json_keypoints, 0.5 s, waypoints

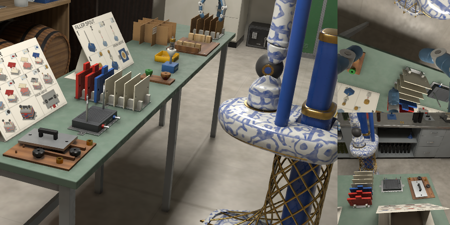R 356 -70 1239, 0 0 -100, 0 100 0, 85, tips 0 -56 147, 41 24 147, -41 24 147. Base. Camera -418 1907 1635, 40 -84 -38, -88 -46 8
{"arm": {"points": [356.2, -70.4, 1359.3, 356.2, -122.7, 1239.3, 356.2, -18.1, 1239.2], "thumb": [0.0, -55.8, 146.8], "index": [41.2, 23.8, 146.8], "middle": [-41.2, 23.8, 146.8]}, "base": [0.0, 0.0, 0.000]}

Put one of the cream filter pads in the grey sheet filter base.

{"arm": {"points": [356.2, -70.4, 1359.2, 356.2, -102.2, 1239.3, 356.2, -38.6, 1239.2], "thumb": [0.0, -36.2, 146.8], "index": [21.2, 12.6, 146.9], "middle": [-21.2, 12.6, 146.9]}, "base": [32.3, -23.1, 0.115]}
